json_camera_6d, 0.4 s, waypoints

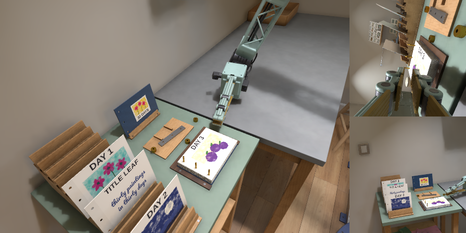R 154 4 752, -39 73 -56, 9 64 76, 15. Base. Camera 574, -7 -75 -66
{"arm": {"position": [0.154, 0.004, 0.752], "rotation": [-0.915, -0.247, 0.319, 0.092, 0.642, 0.761], "gripper": 0.015}, "base": [0.000, 0.000, 0.000]}

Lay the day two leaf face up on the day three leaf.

{"arm": {"position": [0.129, 0.021, 0.688], "rotation": [-0.854, -0.518, -0.040, -0.297, 0.423, 0.856], "gripper": 0.012}, "base": [0.000, 0.000, 0.000]}
